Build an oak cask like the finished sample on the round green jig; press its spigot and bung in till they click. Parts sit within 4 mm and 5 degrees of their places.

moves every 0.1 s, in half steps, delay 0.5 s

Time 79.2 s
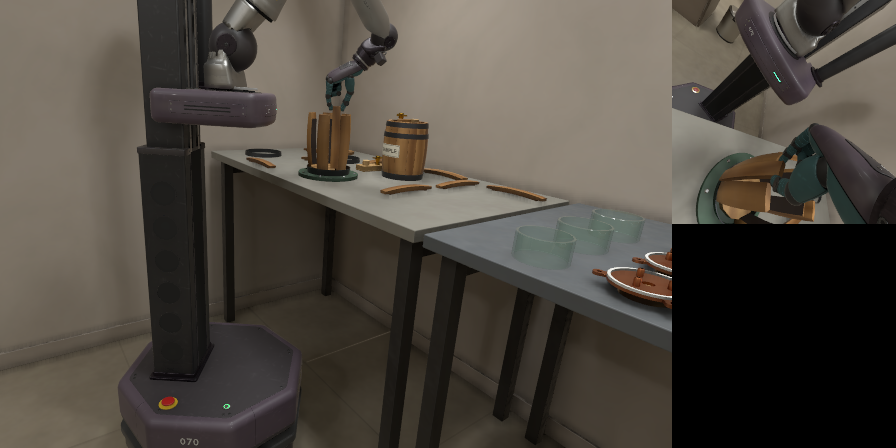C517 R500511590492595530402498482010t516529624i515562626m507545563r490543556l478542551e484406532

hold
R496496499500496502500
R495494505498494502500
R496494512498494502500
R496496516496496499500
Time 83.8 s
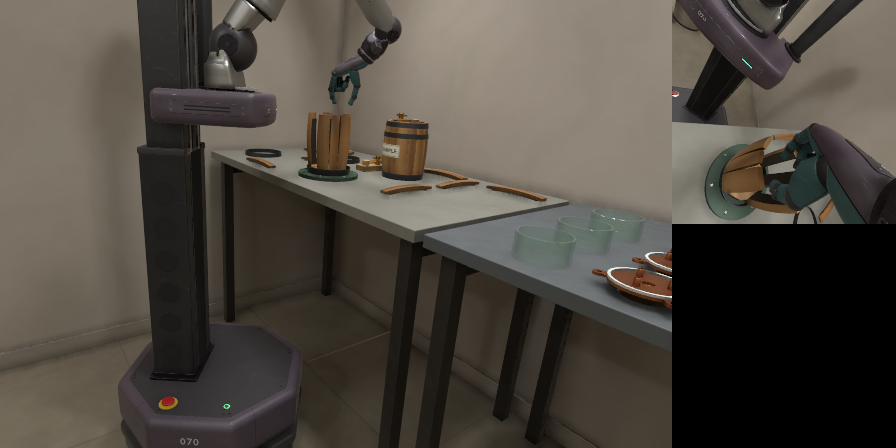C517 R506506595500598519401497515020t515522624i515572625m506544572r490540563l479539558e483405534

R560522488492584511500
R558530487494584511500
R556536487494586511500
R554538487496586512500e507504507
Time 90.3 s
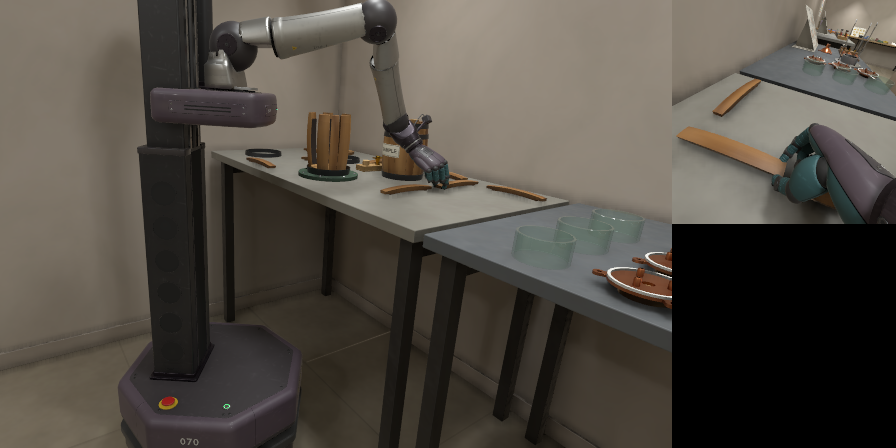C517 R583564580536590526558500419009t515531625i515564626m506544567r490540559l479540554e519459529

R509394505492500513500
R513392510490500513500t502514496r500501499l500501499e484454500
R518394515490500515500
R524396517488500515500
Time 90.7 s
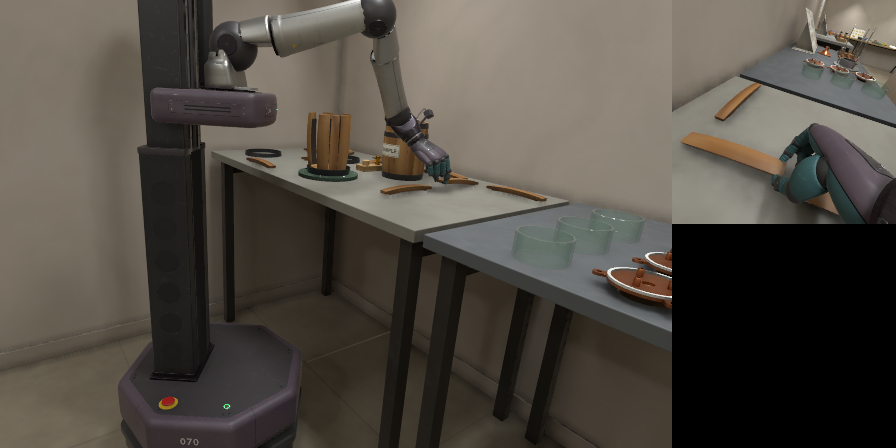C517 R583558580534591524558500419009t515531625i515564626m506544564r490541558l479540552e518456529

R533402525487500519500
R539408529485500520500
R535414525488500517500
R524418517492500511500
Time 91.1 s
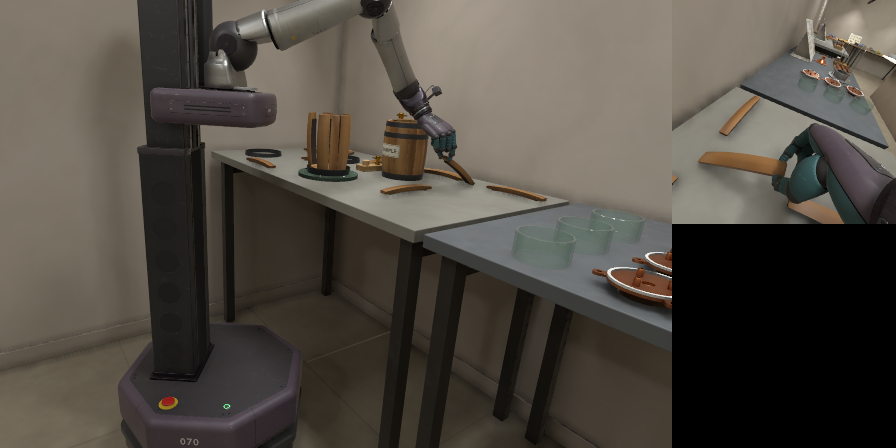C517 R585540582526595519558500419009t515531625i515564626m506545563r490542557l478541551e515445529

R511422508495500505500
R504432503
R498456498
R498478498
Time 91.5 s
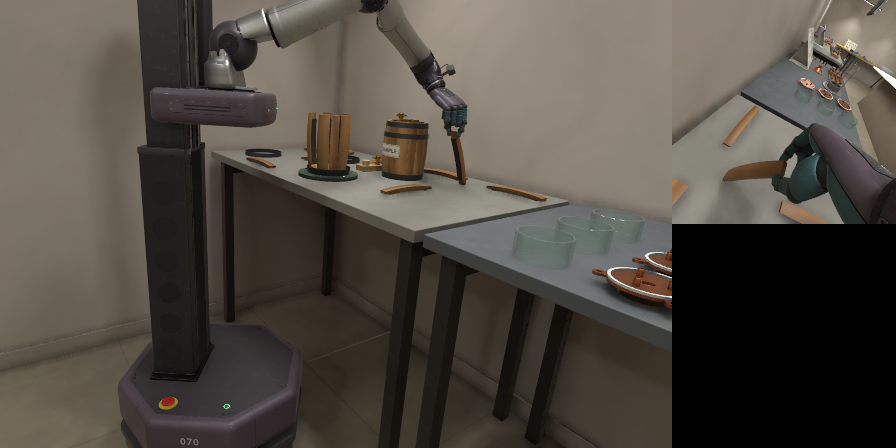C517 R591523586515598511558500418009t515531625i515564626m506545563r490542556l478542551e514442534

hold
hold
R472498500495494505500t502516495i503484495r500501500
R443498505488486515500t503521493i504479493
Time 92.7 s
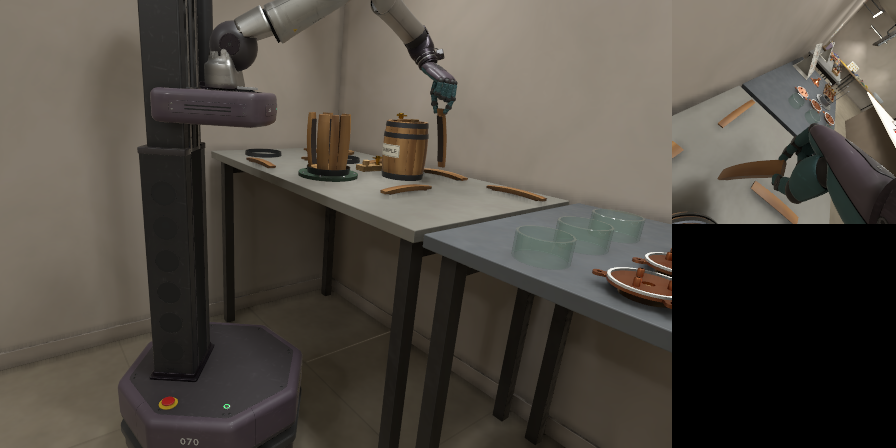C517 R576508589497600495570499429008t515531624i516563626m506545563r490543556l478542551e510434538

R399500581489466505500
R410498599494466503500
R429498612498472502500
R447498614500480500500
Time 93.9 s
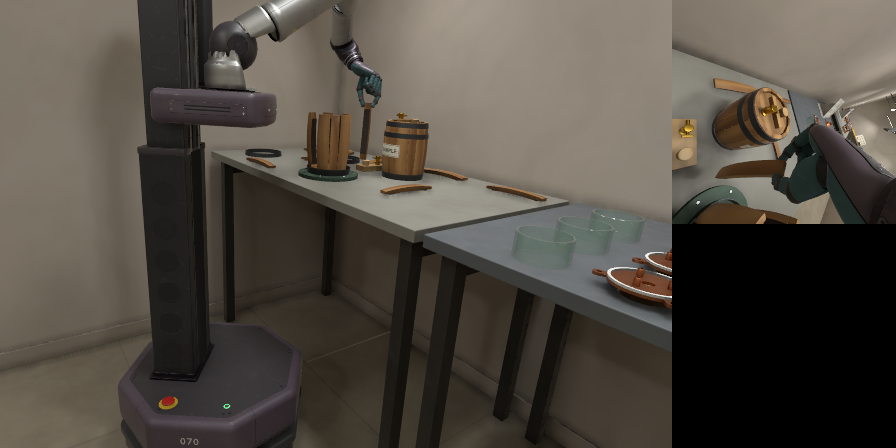C517 R525508627493594466596497473008t515532624i516564626m506545563r490543556l478542551e501429564

R446508463
R465510457
R481510461
R488508470
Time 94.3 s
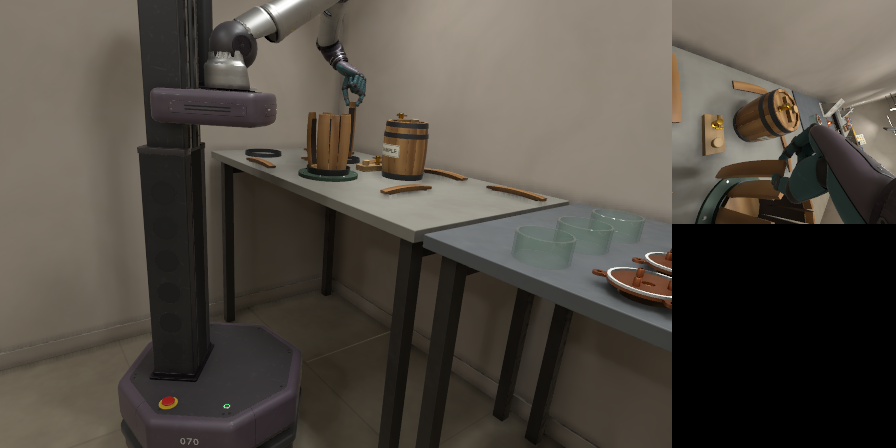C517 R512508639493594466596497473008t515532624i516564626m506545563r490543556l478542551e495430576

hold
R497500492
hold
hold
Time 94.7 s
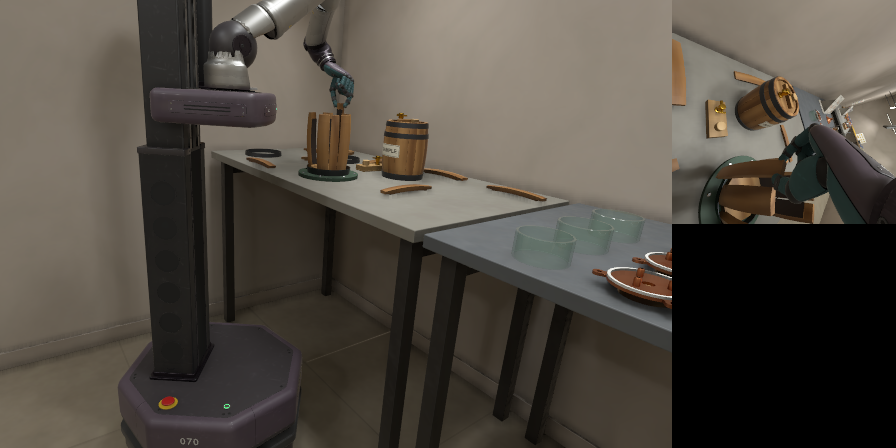C517 R503510633494594467596497473008t515532624i516564626m506545563r490543556l478542551e491425576

R498496498498502498500
R496494497496502497500t504521493
R495494489498502498500
R492496481500502498500
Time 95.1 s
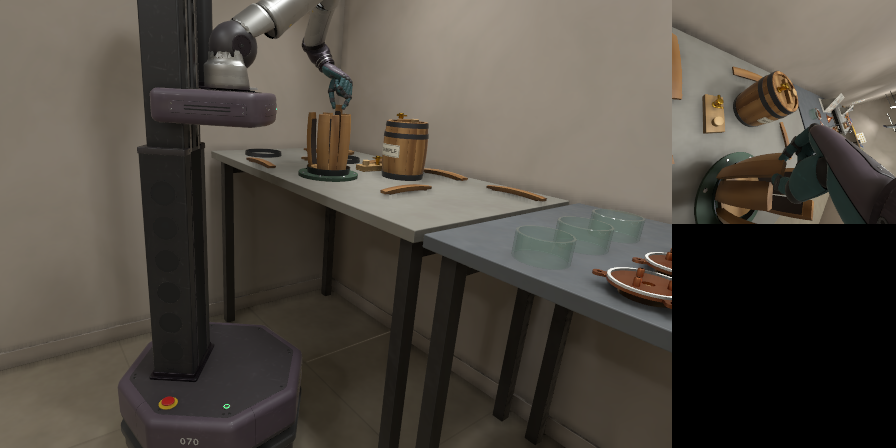C517 R502511630493594466596497473008t515532624i516564626m506545563r490543556l478542551e492424574

R493498477
R492498481502500498500
R494502483504500499500
R493504479506500499500
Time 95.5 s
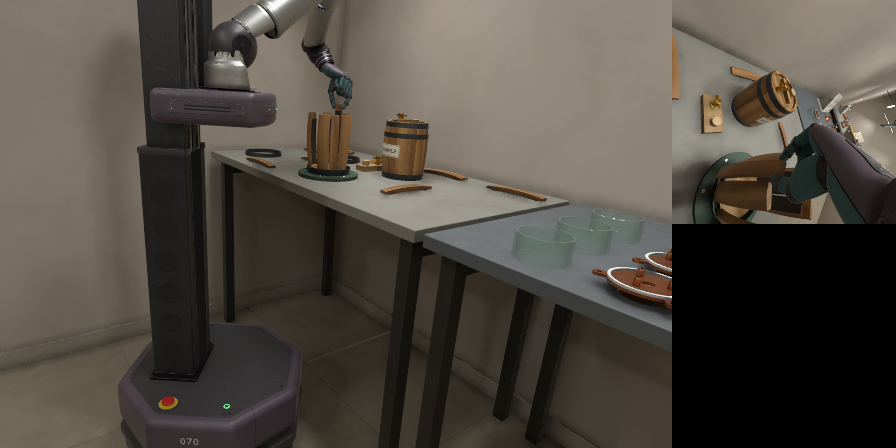C517 R502511630494594465596496472008t516531624i516563626m506545563r490543556l478542551e491424574

R493506477506500499500
R492504481506500499500
R496504487
R497504494502500498500
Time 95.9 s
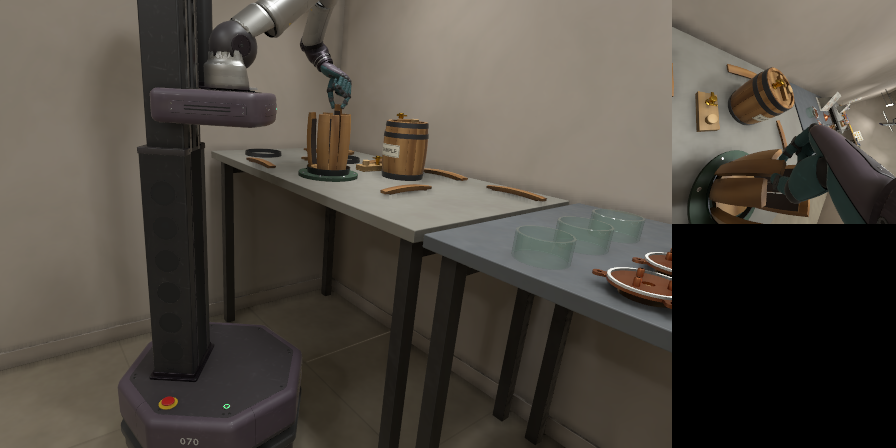C517 R501511627495594466596495472008t517531624i516563626m506545563r490543556l478542551e491422572

R499510496
R498516498
hold
R496508497
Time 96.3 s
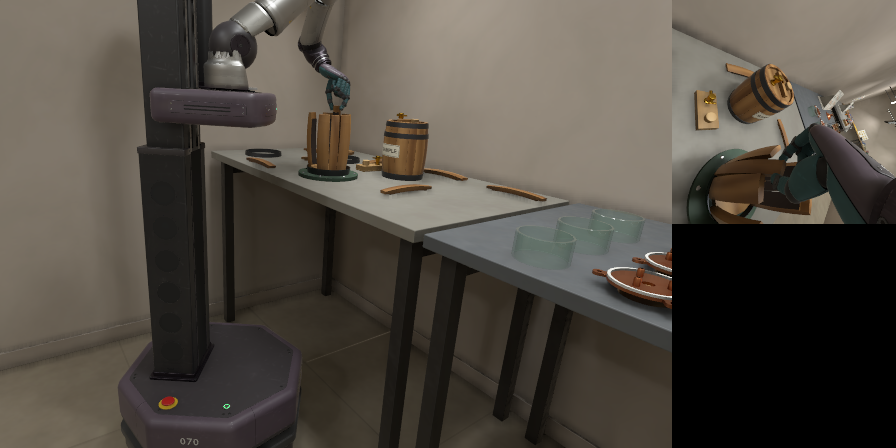C517 R500512624495595470596496471008t517531624i516563626m506545563r490543556l478542551e491421569

R496508497
hold
hold
R498488498
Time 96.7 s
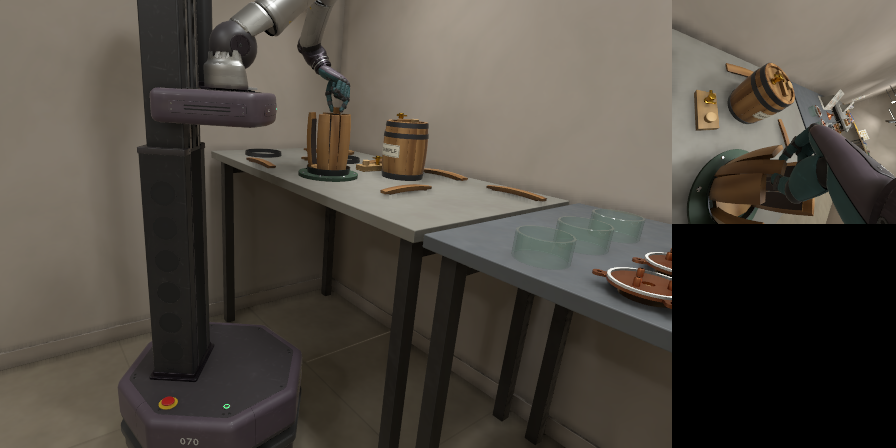C517 R500513624496595470596495471008t516531624i516563626m506545563r490543556l478542551e492421569

R498472502500500500500
R503468510
R503474521t501521493
R506484529
R506490529
R503492521
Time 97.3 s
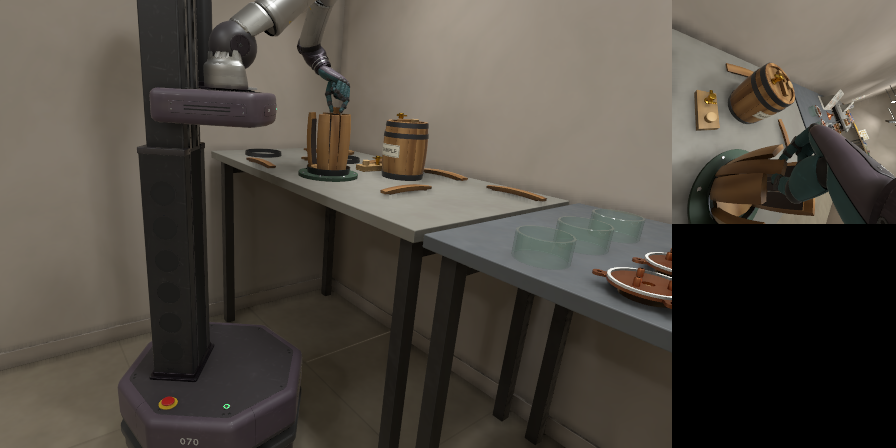C517 R500513624496595470596495471008t516531624i516563625m506545563r490543556l478542551e491421569

R501496508
hold
hold
hold
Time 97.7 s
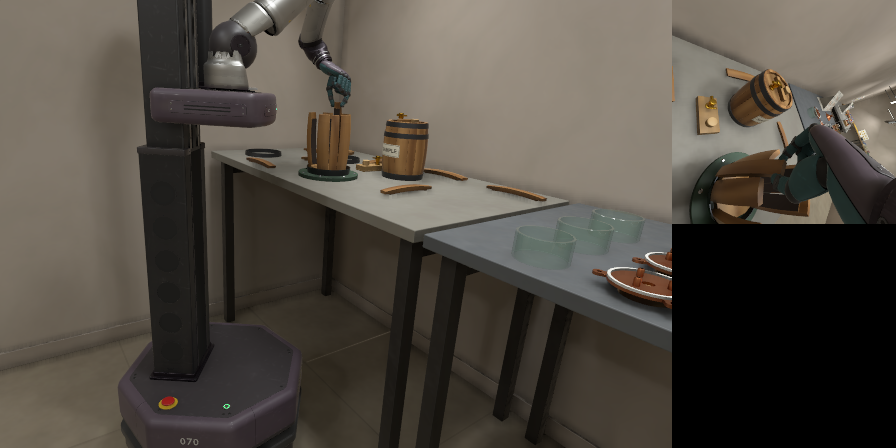C517 R501509627496595470596495471008t516531624i516563626m506545563r490543556l478542551e490420570

R501500508496498503500
R502502512489494507500
R498502500
R493502479
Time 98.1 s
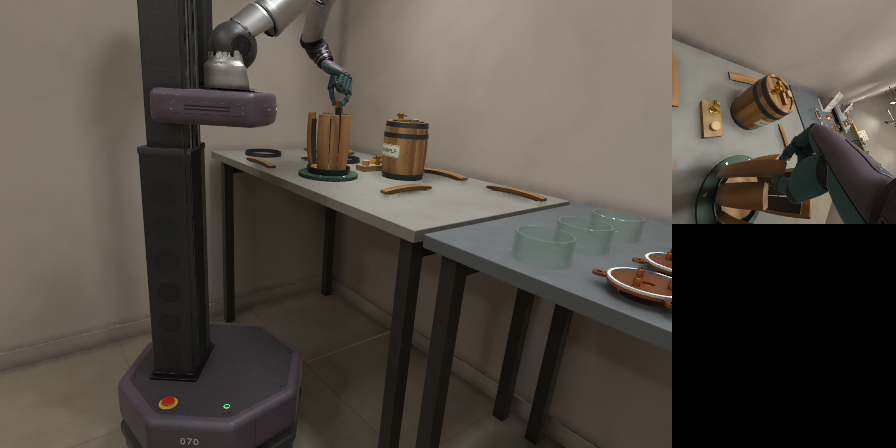C517 R502508630496595470596495471008t516531624i516563626m506545563r490543556l478542551e490421572

R490500468502500500500
R491498473
R493500477504500499500
R493504477504500499500
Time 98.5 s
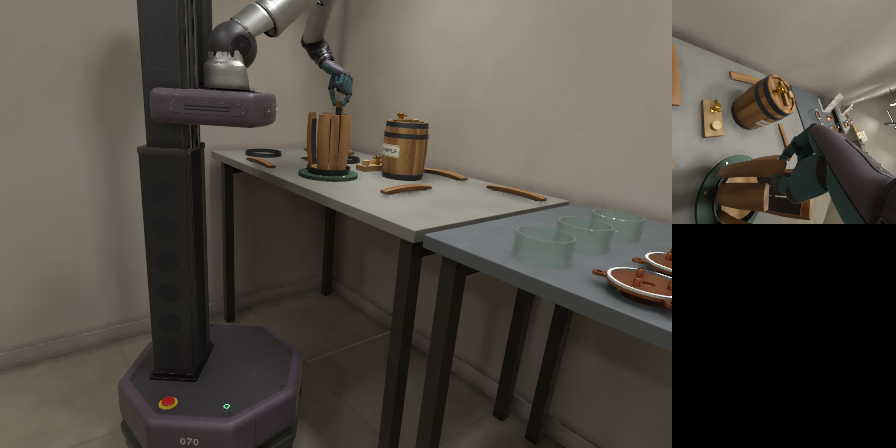C517 R502509631495594468596496473008t516531624i516563626m506545563r490543556l478542551e491423573

R491506479506500499500
R492504481506500499500
R494504487
R497504494
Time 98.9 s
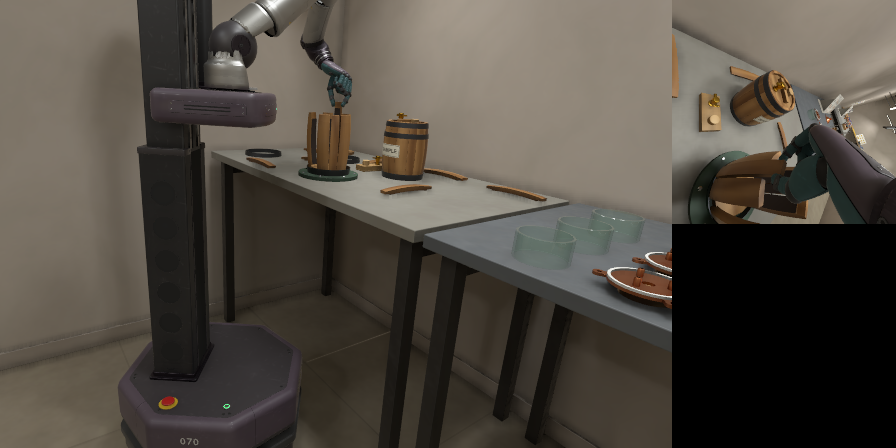C517 R501509627494594467596497474008t516531624i516563626m506545563r490543556l478542551e491421571

R497510496
R499516496
hold
hold
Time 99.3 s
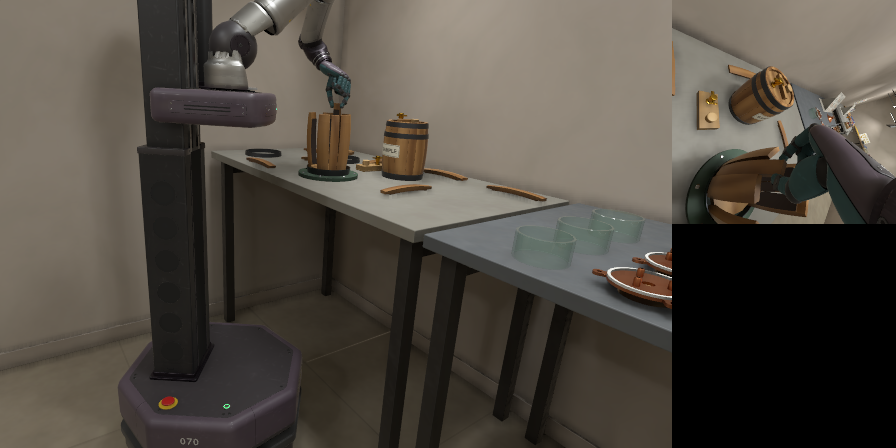C517 R500510624495595470596497474008t516531624i516563626m506545563r490543556l478542551e491419568

hold
hold
R498486500
R499474504
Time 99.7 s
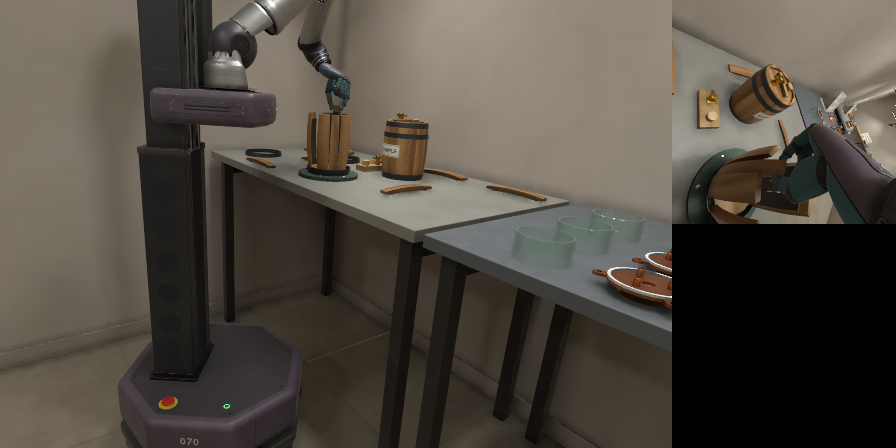C517 R500512623495595470596497474008t516531624i516563626m506545563r490543556l478542551e491420568

R502472512
R503480523
R504490529
R506492529
R506494519
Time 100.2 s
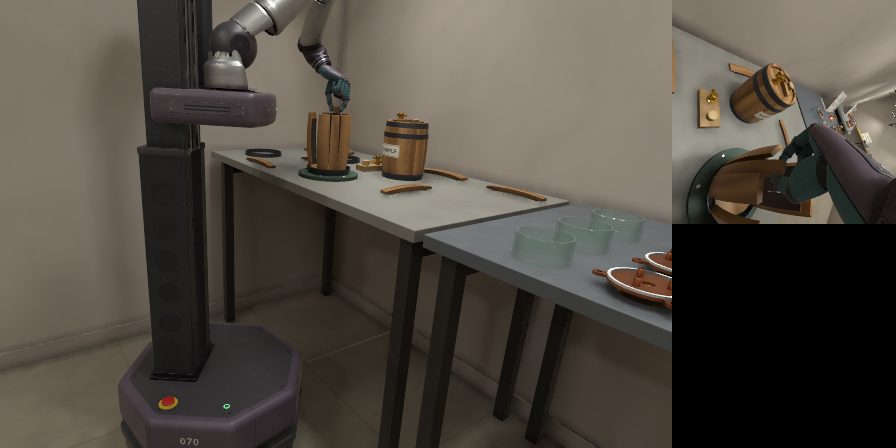C517 R500513623495595470596497474008t516531624i516563626m506545563r490543556l478542551e491420568

hold
hold
hold
hold
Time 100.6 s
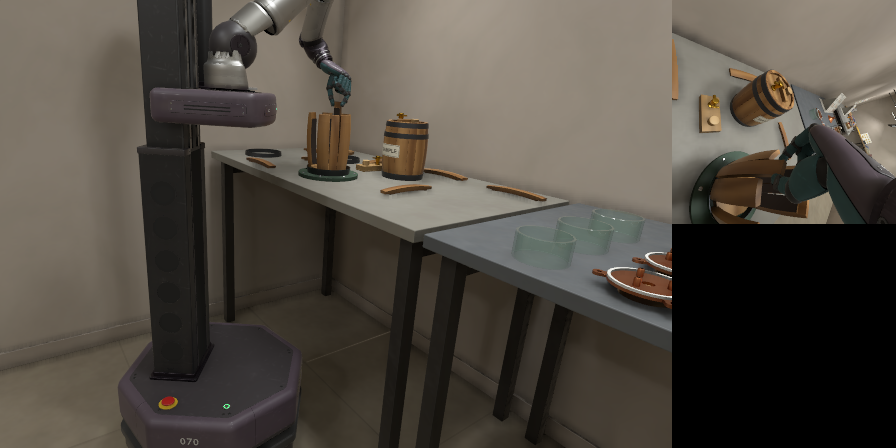C517 R501509627495595470596497474008t516531624i516563626m506545563r490543556l478542551e490420569

hold
hold
hold
hold
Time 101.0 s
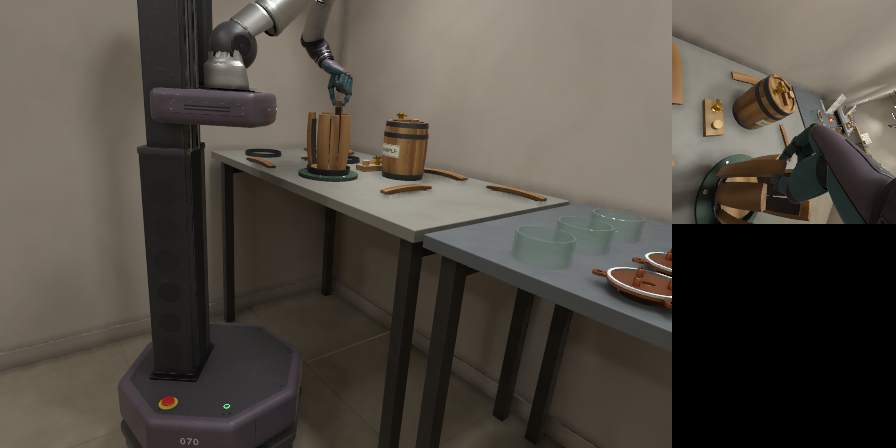C517 R502508630495595470596497474008t516531624i516563626m506545563r490543556l478542551e491421571

R496486499496500501500
R498474500492500503500
R498466502490500503500
R498468502492500503500
R498476502494500501500
R498484498496500501500e489494507
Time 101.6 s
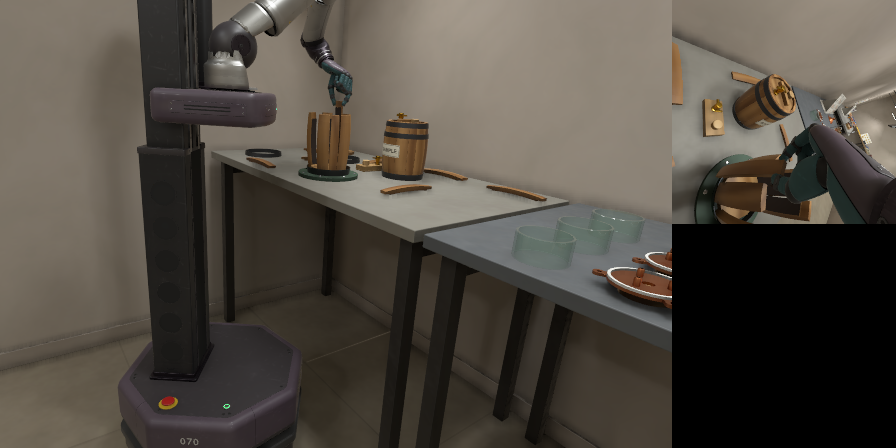C517 R502508630495595470596497474008t516531624i516563626m506545563r490543556l478542551e491421571

R495496489e483488504
R494504483498500500500e484484498
R492514483
R496522487
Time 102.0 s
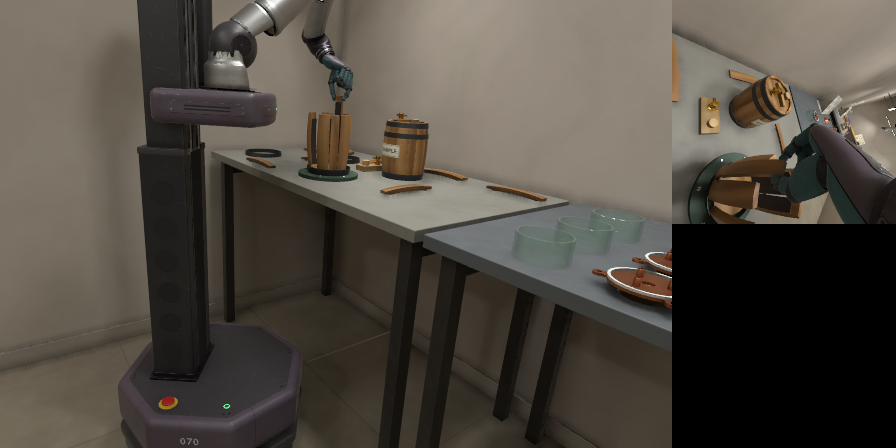C517 R502504630493593465597497474008t516531624i516563626m506545563r490543556l478542551e489420572

R497524492
R497524496
R497520496
R497518496
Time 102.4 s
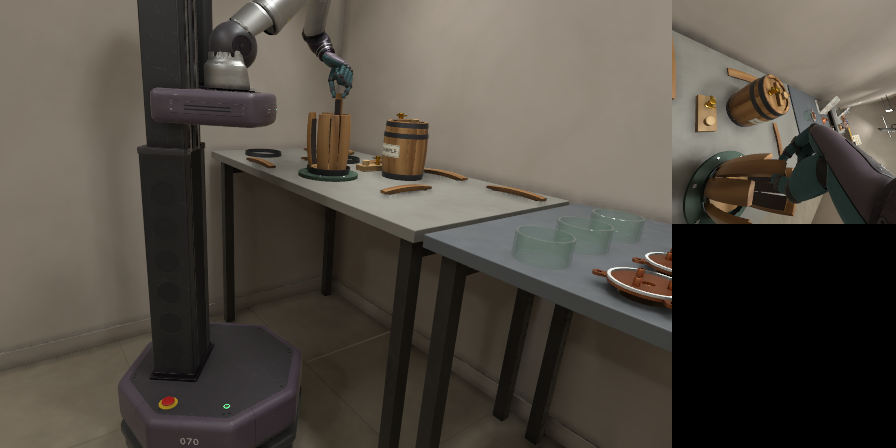C517 R502502629493593463597497474008t516531624i516563626m506545563r490543556l478542551e487418572

R499512496
R499508496
hold
hold
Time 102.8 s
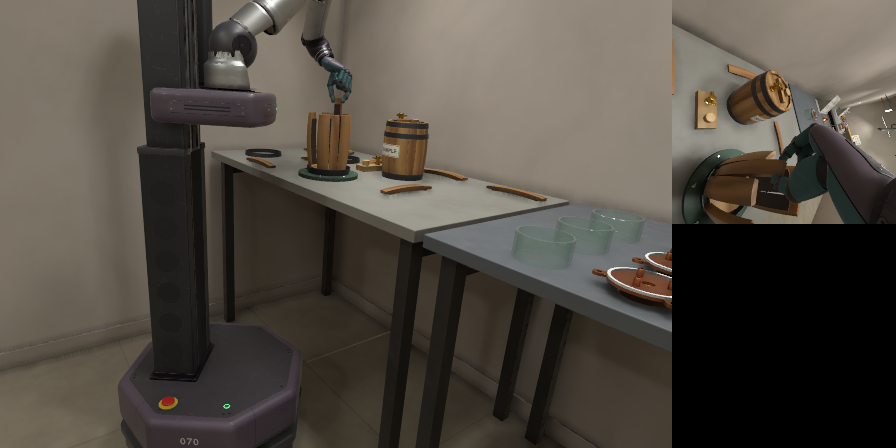C517 R501507627493593463597497474008t516531624i516563626m506545563r490543556l478542551e488419572

hold
hold
hold
hold
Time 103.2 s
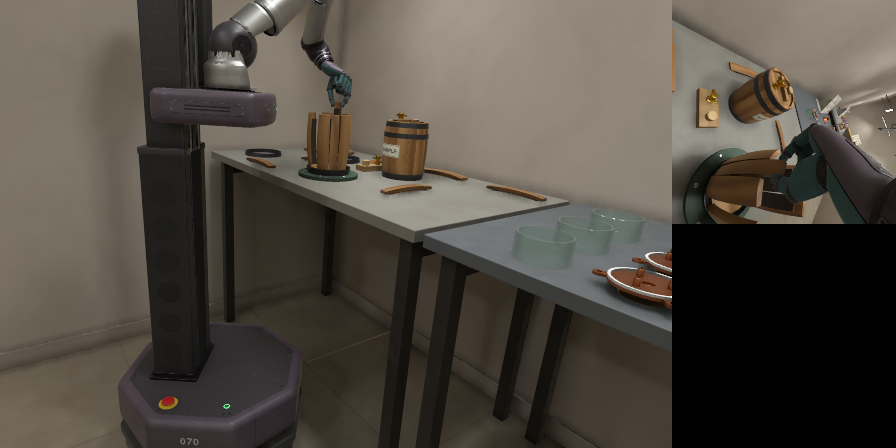C517 R501509627493592463597497474008t516531624i516563626m506545563r490543556l478542551e488420573

R495496491504500499500
R492494483508500497500
R492496483510500497500
R494500485508500497500
R496504487506500499500
R496504487506500499500
R496504487
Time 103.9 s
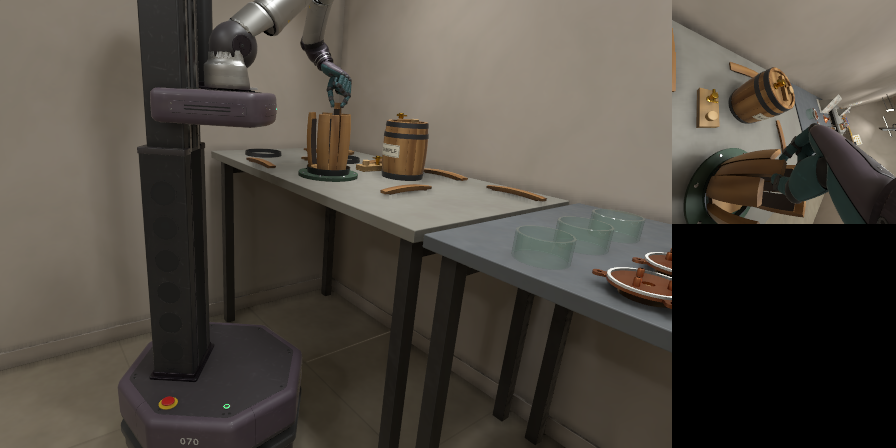C517 R501510627493593464597497474008t516531624i516563626m506545563r490543556l478542551e488420573

R497506492
R497512496
R498516498
hold
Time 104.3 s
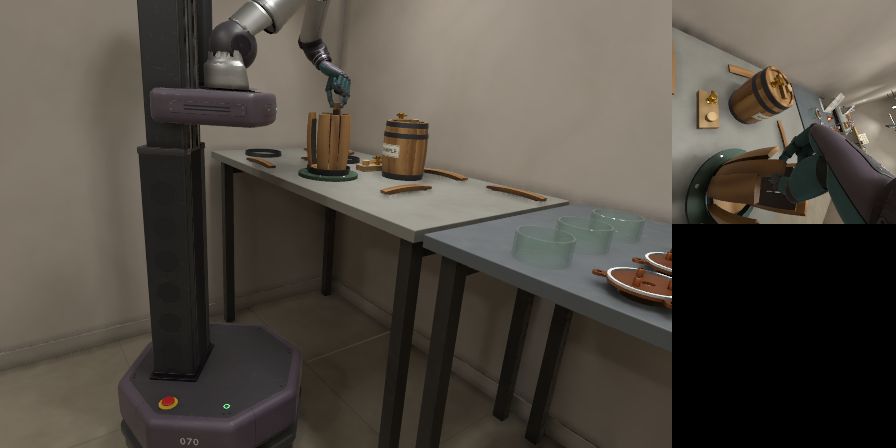C517 R500510624495595469597497474008t516531624i516563626m506545563r490543556l478542551e488417569

R498504498t501521493i503477491
hold
hold
R498486500
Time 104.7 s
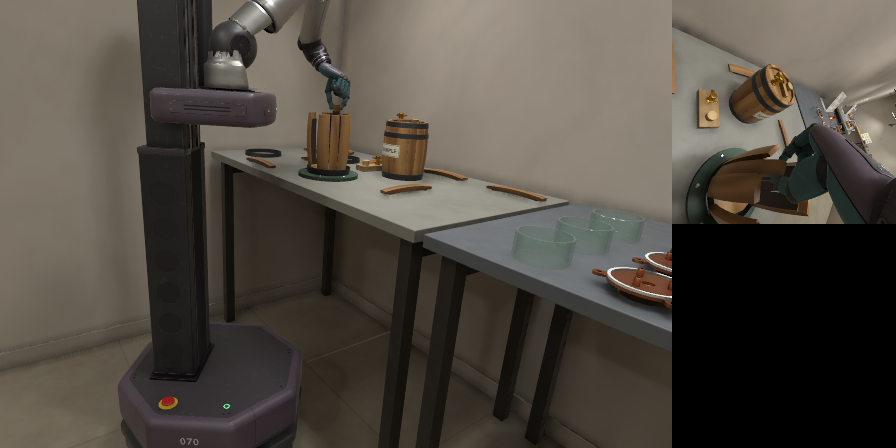C517 R500512623495595470597497474008t516531624i516563626m506545563r490543556l478542551e488417568

R498474502
R500472512
R503480523
R506488531
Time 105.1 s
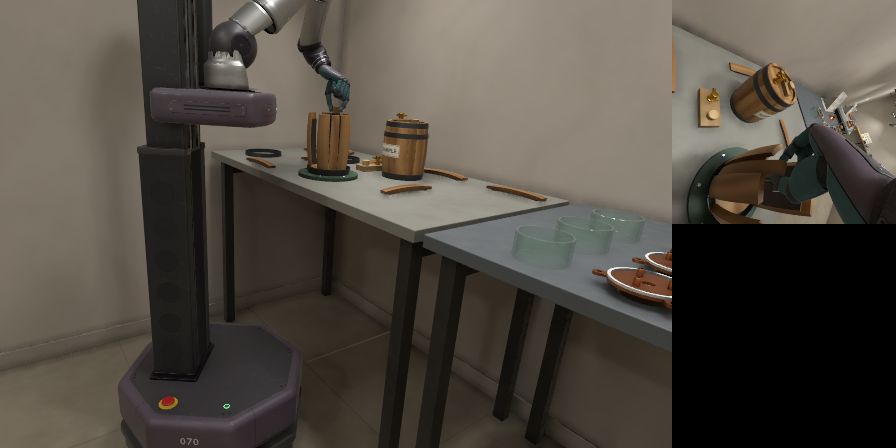C517 R500513623495595470597497474008t516531624i515563625m506545563r490543556l478542551e489418569

R508492531
R506494519
hold
hold
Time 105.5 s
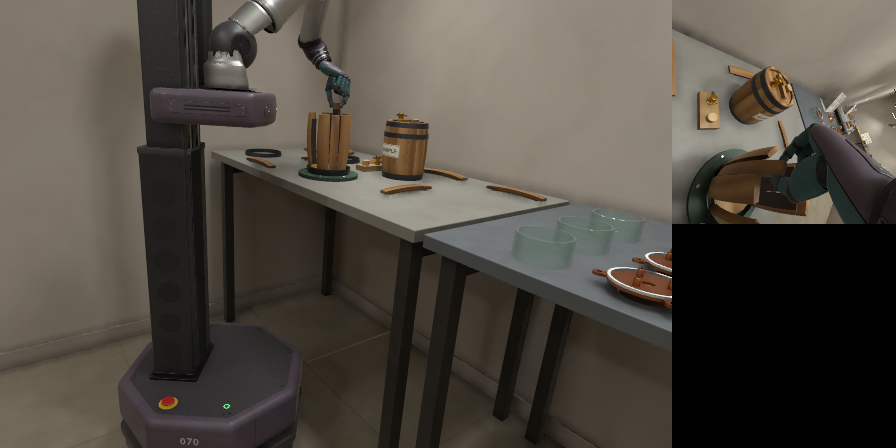C517 R500509625495595470597497474008t516531624i515563625m506545563r490543556l478542551e488417568

hold
R498486500496500501500
R500474502494498503500
R499466504491498505500
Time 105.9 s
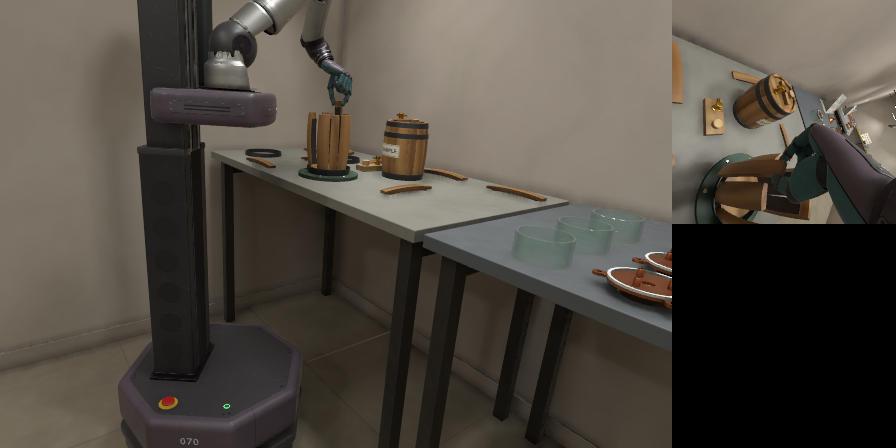C517 R502508630495595470597497474008t516531624i515563625m506545563r490543556l478542551e488419571

R499468504492498503500
R500476502494500503500
R498484498496500501500
R497494490
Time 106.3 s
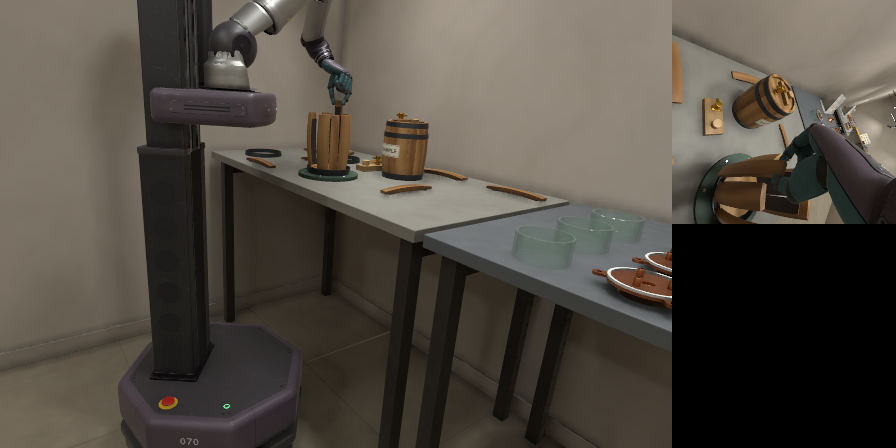C517 R502507630494595469597497474008t516531624i515563625m506545563r490543556l478542551e488419572

R494502483
R494514483t500521493
R494522487
R497526492
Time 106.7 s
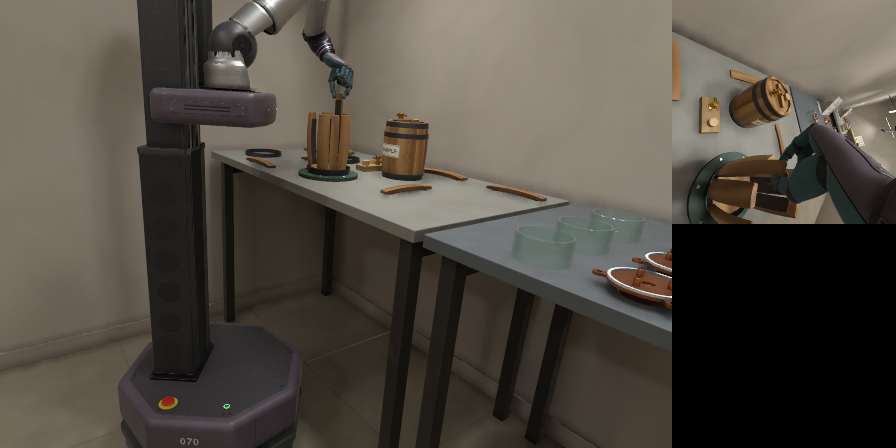C517 R502502630492593464597498475008t516531624i515563625m506545563r490543556l478542551e487418572

R497524496
R497520496
R497518496
R499512496
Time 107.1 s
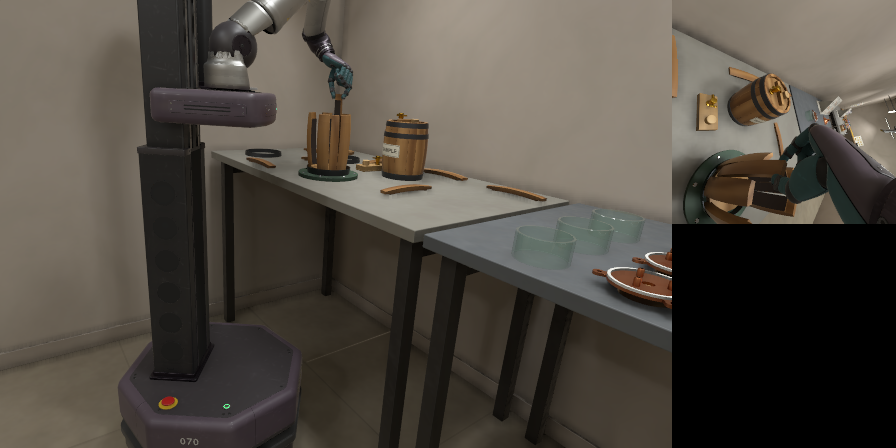C517 R501503628492593464597499475008t515531624i515563625m506545563r490543556l478542551e487418571

R499508496
hold
hold
hold
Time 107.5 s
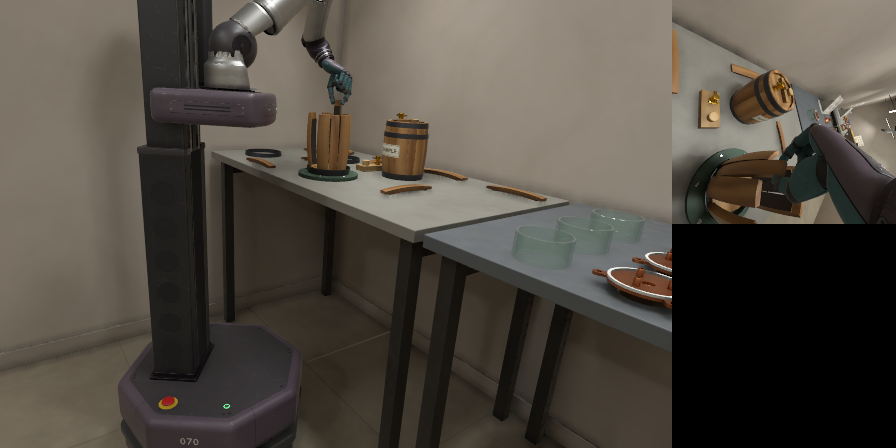C517 R501508628492593464597499475008t514531624i515563625m506545563r490543556l478542551e488419572

R495496491504504499500
R494494485508508497500
R494496483508506497500
R496502485508504499500
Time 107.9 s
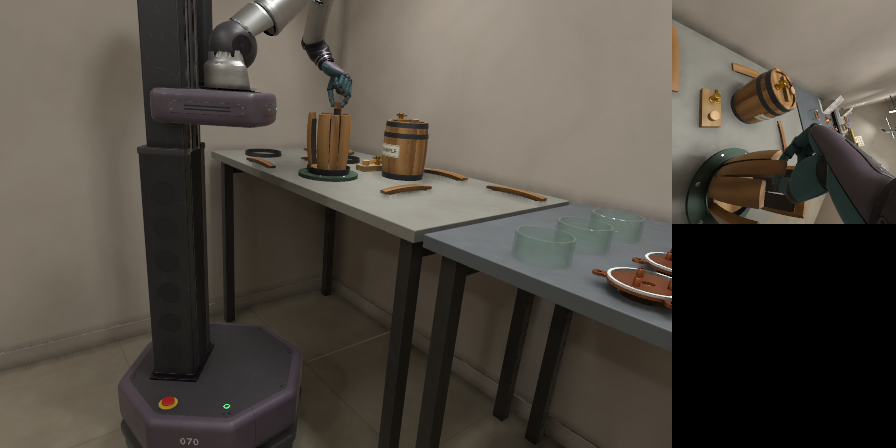C517 R501510627492593464597498475008t514531624i515563625m506545563r490543556l478542551e489420572

R496506487506500499500
R494506485506500499500
R493504489
R495504491
R499510496
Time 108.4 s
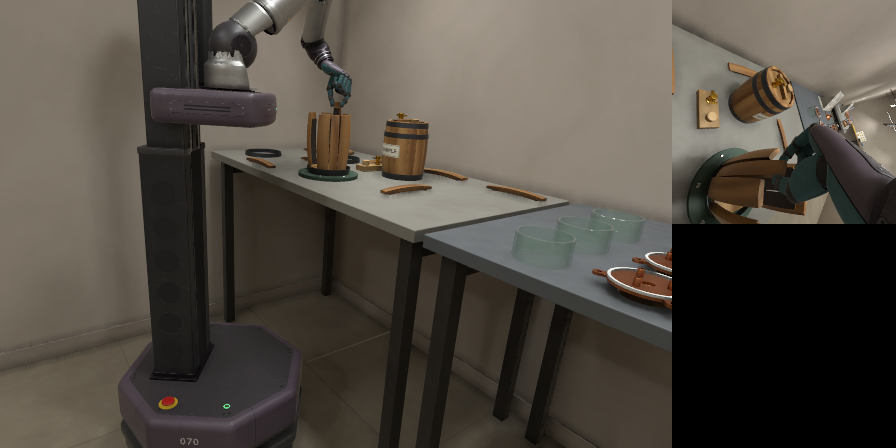C517 R501509626492594467596498472008t514531624i515563625m506545563r490543556l478542551e488418570

R498514498t503521493
R498512498
hold
hold
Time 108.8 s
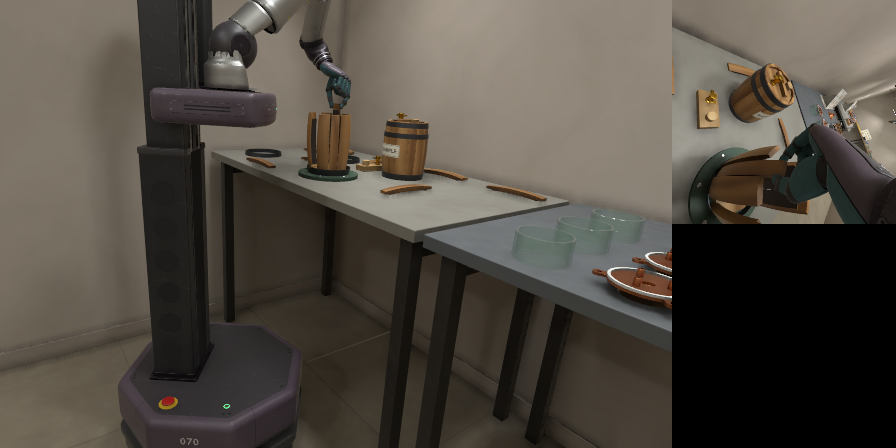C517 R500511624493595471596499472008t514531624i515563625m506545563r490543556l478542551e488417568

hold
hold
R498486500
R498474502
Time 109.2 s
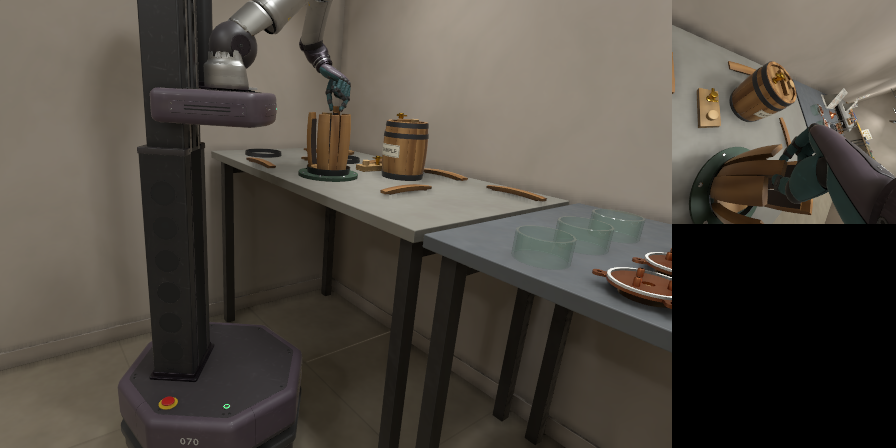C517 R500513624493595471596499472008t515531624i515563625m506545563r490543556l478542551e489418569

R500472512
R505478521
R506488529
R506492529
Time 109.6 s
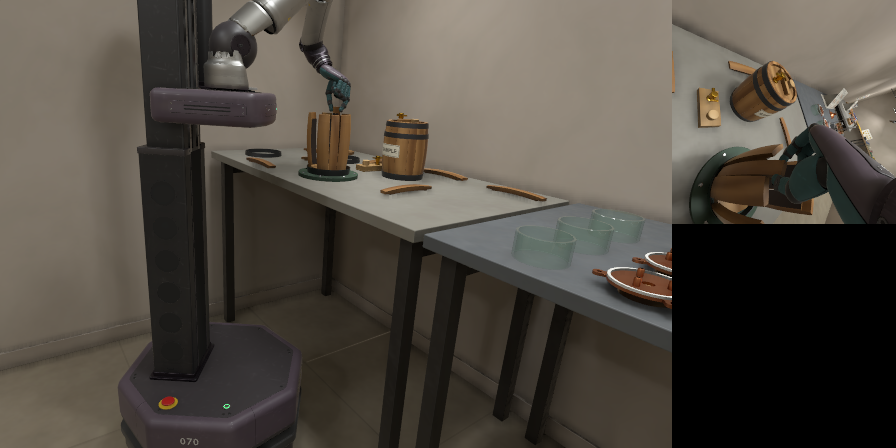C517 R500513624493595471596499472008t515531624i515563625m506545563r490543556l478542551e489418569

R503494521
hold
hold
hold
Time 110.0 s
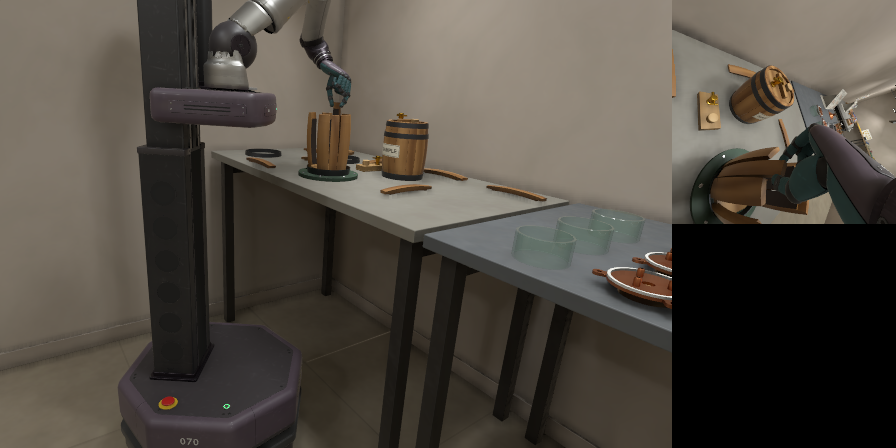C517 R501509626493595471596499472008t515531624i515563625m506545563r490543556l478542551e488417569

hold
R504490517498500500500
R508476533494498499500
R507452535
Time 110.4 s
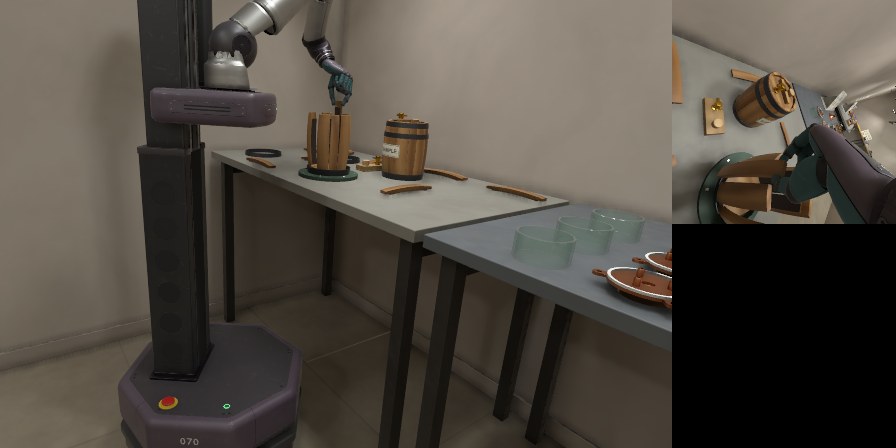C517 R502508630493595471596499472008t515531624i515563625m506545563r490543556l478542551e488419571

R503426521
R499402506
R498388500e464458481
R498384498e454454482
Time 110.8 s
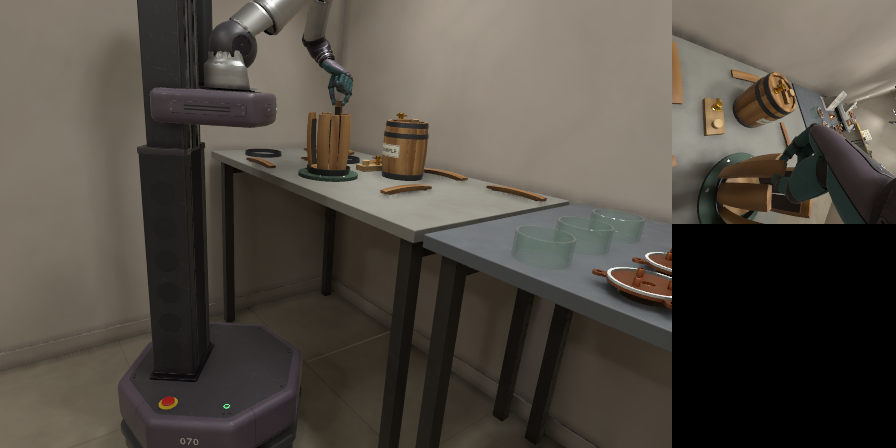C517 R502508631493595470596499472008t515531624i515563625m506545563r490543556l478542551e488419572

R498382498e443452486
R496386497e445458489
R495392495e447464489
R488418482e452466484
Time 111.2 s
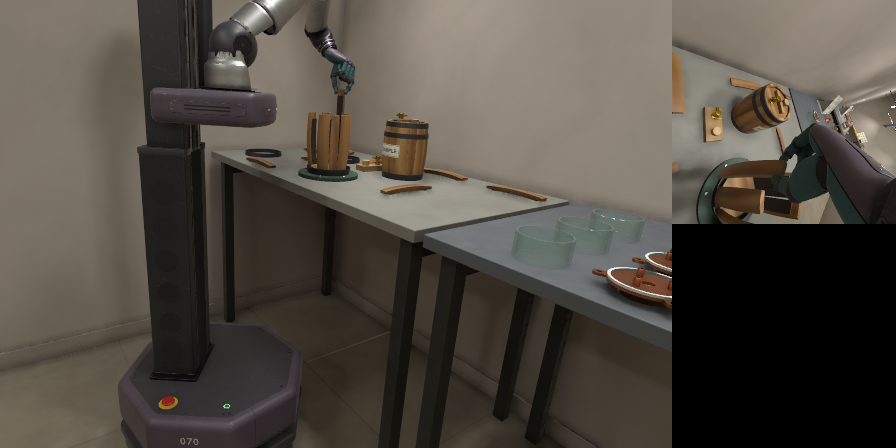C517 R504496636493594468596498473008t515531624i515563625m506545563r490543556l478542551e485418573

R482446467e459466472
R472474450
R467492441
R467500443
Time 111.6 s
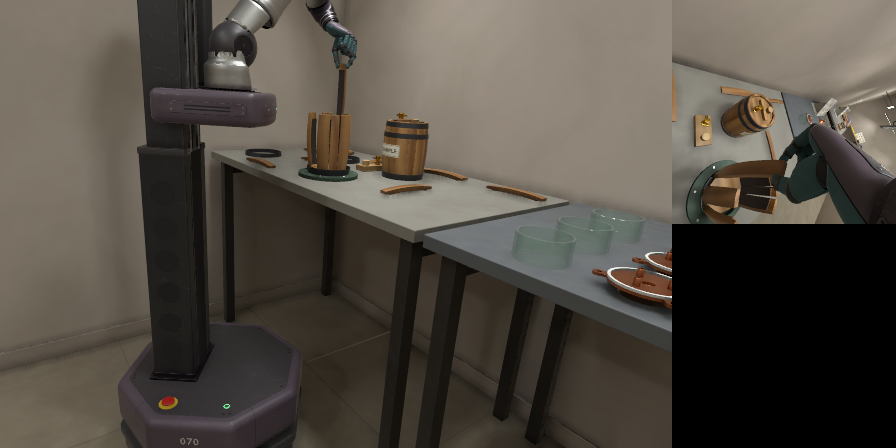C517 R504476636493595468596498472008t515531624i515563625m506545563r490543556l478542551e476409570

R472502450
R479500461
R484500472
R490498483
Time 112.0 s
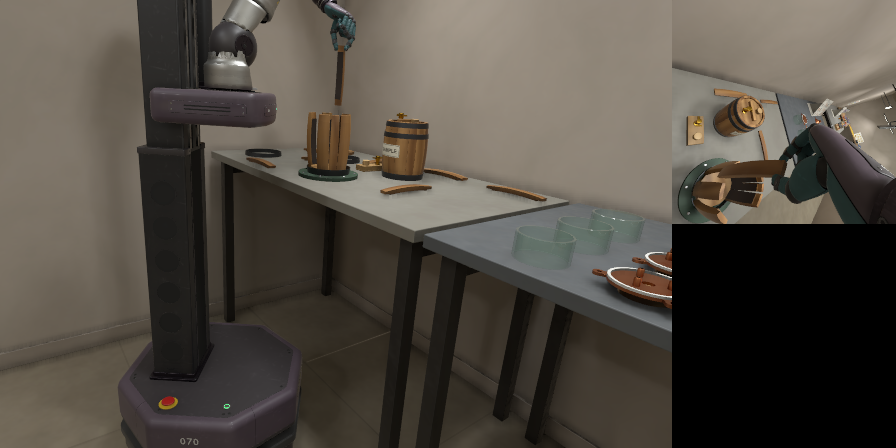C517 R501464631493595468596498473008t515531624i515563625m506545563r490543556l478542551e468402565

hold
hold
R498500498
hold
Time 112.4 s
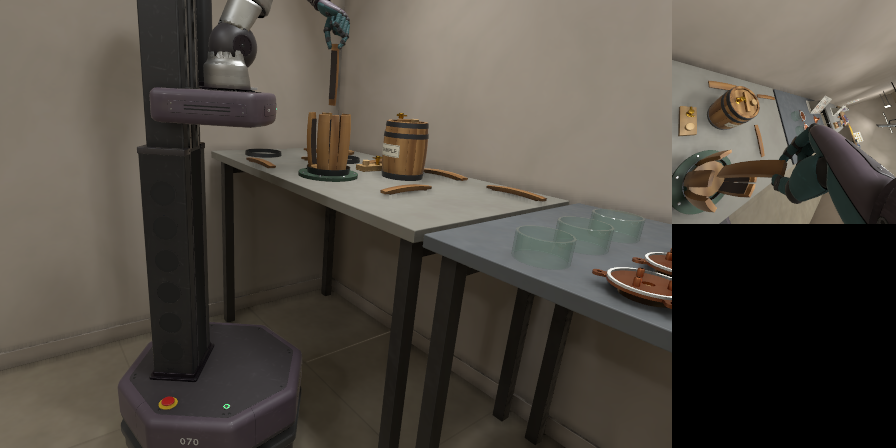C517 R496465622493595468596498473008t515531624i515563625m506545563r490543556l478542551e463398557

R498502498
R497512496
R497524494
R496530497
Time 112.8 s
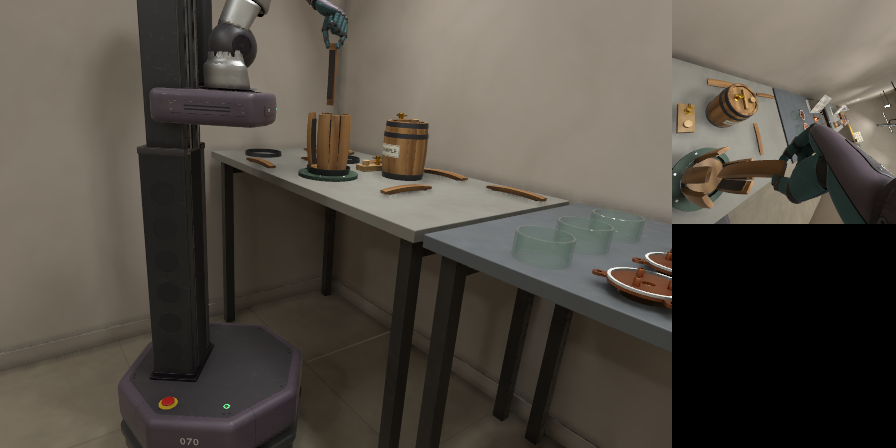C517 R495465620493595468596498473008t515531624i515563625m506545563r490543556l478542551e462397555

R497530504
R496520512
R496508516
R493500519
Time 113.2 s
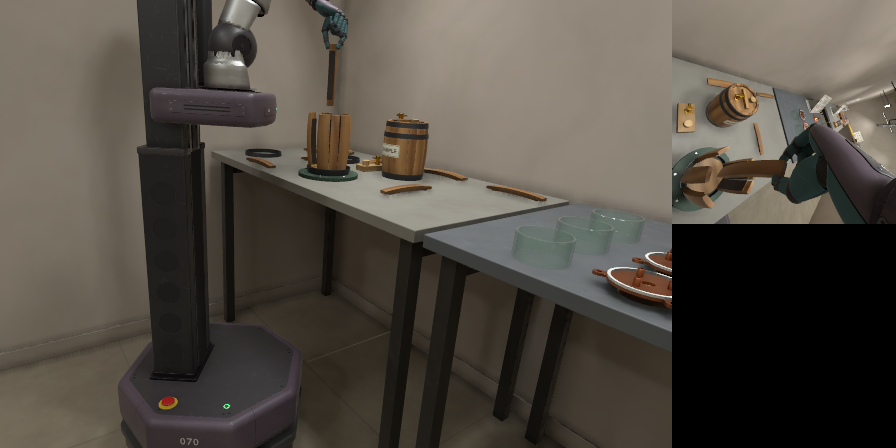C517 R495466620493595468596498473008t515531624i515563625m506545563r490543556l478542551e462397555

R494496517
R494486511
R498472502
R501458496
